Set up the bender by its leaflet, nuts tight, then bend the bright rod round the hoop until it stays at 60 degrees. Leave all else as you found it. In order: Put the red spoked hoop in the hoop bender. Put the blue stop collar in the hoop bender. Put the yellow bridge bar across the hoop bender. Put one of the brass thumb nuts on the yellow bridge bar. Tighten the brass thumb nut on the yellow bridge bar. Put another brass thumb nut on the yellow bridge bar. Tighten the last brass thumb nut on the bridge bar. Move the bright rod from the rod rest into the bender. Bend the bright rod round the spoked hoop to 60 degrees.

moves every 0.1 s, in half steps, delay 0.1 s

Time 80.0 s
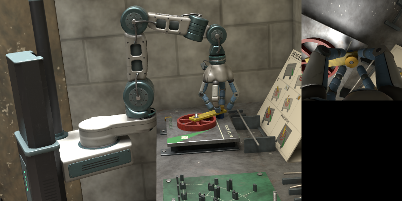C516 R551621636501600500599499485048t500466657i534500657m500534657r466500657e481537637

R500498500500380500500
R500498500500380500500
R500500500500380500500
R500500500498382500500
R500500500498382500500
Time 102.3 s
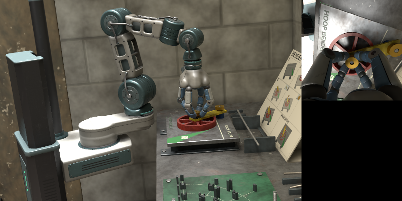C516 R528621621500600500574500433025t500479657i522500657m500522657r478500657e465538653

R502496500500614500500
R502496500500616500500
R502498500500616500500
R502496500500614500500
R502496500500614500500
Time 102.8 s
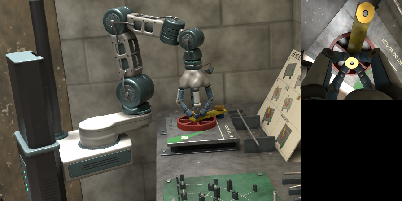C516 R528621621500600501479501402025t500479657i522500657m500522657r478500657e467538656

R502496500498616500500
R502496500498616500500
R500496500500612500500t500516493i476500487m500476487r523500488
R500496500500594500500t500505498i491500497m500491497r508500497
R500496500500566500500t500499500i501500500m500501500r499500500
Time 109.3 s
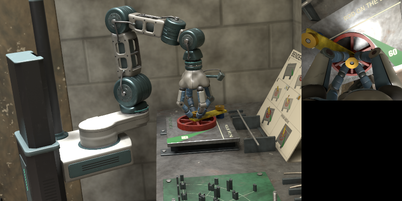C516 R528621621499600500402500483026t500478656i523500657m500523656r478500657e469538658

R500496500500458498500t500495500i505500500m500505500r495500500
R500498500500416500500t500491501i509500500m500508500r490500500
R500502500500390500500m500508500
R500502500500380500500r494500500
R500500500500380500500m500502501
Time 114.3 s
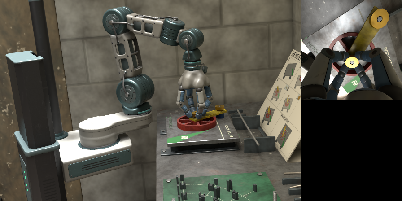C516 R527621621500600500515500401027t500477657i524500657m500523658r478500657e467538655

R500498500500622500500
R500498502500622500500i466500478r538500475
R500498502500622500500
R500496502500618500500t500519490i473500484m500469482r530500482
R500496502500600500500t500507497i490500495m500489495r511500495
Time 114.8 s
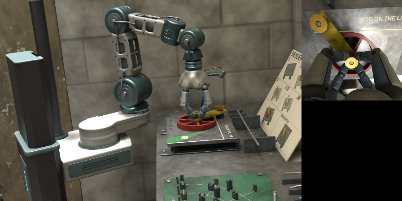C516 R528621621500600500412500452026t500478657i522500657m500523657r477500657e469538657

R500496502500570500500t500499500i501500500m500501500r499500500
R500498502500516500500t500497500i503500500m500503500r497500500
R500498500500462500500t500495500i504500500m500504500r495500500
R500500500500418500500t500490500i509500500m500510499r490500500
R500500500500392498500t500490500i510500500m500510499r492500500
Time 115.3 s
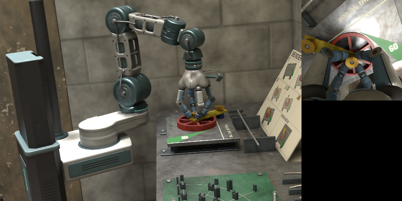C516 R528621621499600500405500470035t500473657i526500657m500527658r473500657e468538657

R500500500500382498500t500494500i507500500m500506499r495500500
R500500500500382500500t500499500i502500500m500501500
R500500500500382500500
R500500500500382500500
R500500500500382500500
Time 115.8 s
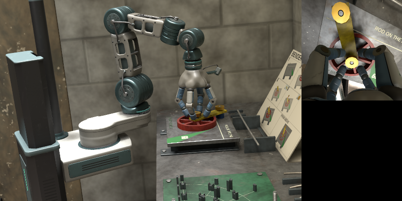C516 R528621621500600500480500402048t500466657i534500657m500534657r466500658e467538656

R500500500500382500500
R500500500500382500500
R500500500500382500500
R500500500500382502500
R500500500500382500500
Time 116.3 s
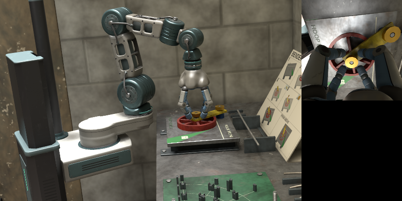C516 R528621621500600500577500436048t500467657i533500657m500533657r466500658e465539652

R500500500500382500500
R500500500500382500500e496502486
R500500500500382500500
R500500500500382500500
R500500500500382500500
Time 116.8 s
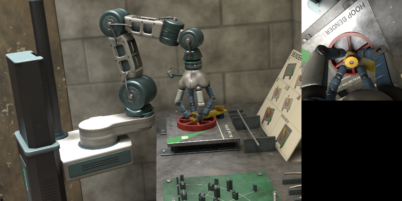C516 R528621621500600500592500538048t500467657i533500657m500533657r467500658e463539648

R500500500500382500500
R500500500500382500500
R500500500500382500500
R500500500500382500500
R500500500500386500500t500505500i495500500m500494500r506500500
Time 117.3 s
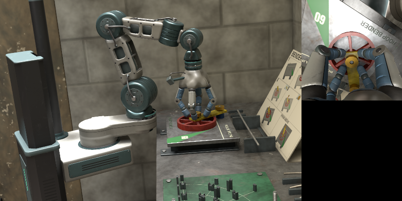C516 R528621621500600500509500600048t500467657i533500657m500533657r466500658e460540640

R500500498500404500500t500511500i489500500m500488500r512500500
R500500498500428500500t500511500i489500500m500488500r512500500
R500500500500460500500t500503500i498500500m500498499r502500499e498502496
Rt500506497i489500495m500489495r511500495
Rt500515492i475500486m500473485r526500485
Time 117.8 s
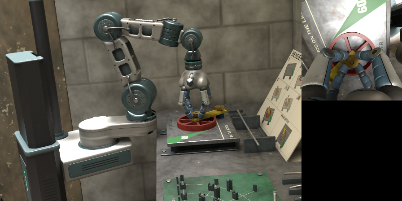C516 R528621621500600500446500584031t500476657i525500657m500525658r475500657e459541636

Rt500525485i462500474m500461474r539500474
R500498500500504500500i463500475m500463475r537500475
R500498500500526500500t500521488i466500478m500466478r533500478
R500496500500554500500t500519490i469500481m500468480r531500480
R500496500500586500500t500518490i470500481m500470481r530500481
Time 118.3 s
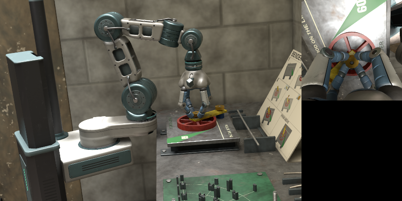C516 R528621621499600500458499591025t500478655i522500656m500522656r479500656e460541637

R500496500500608500500t500517491i471500483m500471482r529500482
R500496500500616500500r529500483
R500496500498618500500i472500483m500472483r528500483
R500496500498620500500t500516492i472500484
R500496500500620500500
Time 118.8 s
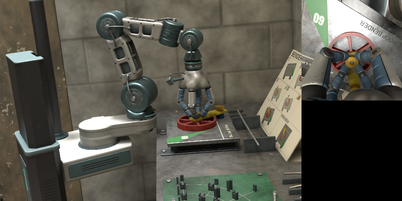C516 R528621621500600500553500585025t500478655i523500656m500522656r478500656e462540645

R500496500500618500500
R500496500500618502500
R500496502500620502500i473500484m500473484r527500484
R500496502500620500500
R500496502500618500500
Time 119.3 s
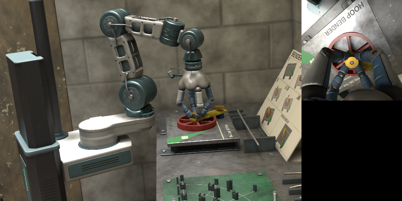C516 R528621621500600500600500492025t500478656i523500656m500522656r478500656e465539651

R500496502500618500500
R502496500500618500500
R502496500500620500500
R502496500500620500500
R502496500500618500500
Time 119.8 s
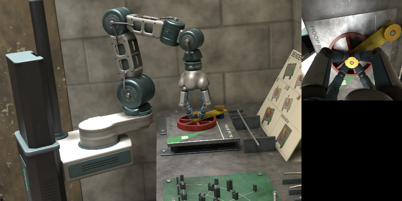C516 R528622621500600500540500408025t500478656i523500656m500522656r478500656e467538655

R502496500500618500500
R502496500500620500500
R500498502500624500500i474499485r529499483
R500498502500620500500
R500498500500600500500
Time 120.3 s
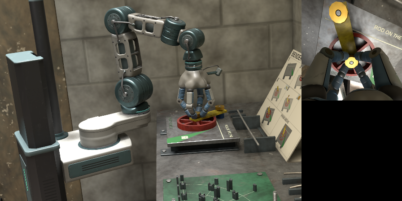C516 R528621621500600500438500421025t500478655i522500656m500522656r477500656e468538657

R500498500500578500500
R500500502500546500500
R500500504500520500500t500516492i476499486r532499481
hold
hold
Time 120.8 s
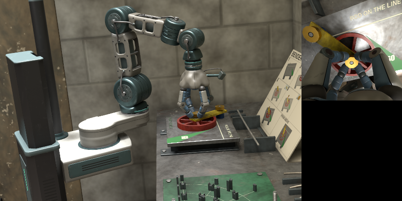C516 R528621621500600500410500456026t500478655i522500656m500523656r477500657e468538657

R500498500500500500500t500511494i481499490m500478488r523499487
Rt500504498i493500497m500492496r508500496
Rt500499500i501500500m500501500r499500500
Rt500497500i503500500m500503500r497500500
Rt500495500i505500500m500505500r495500500
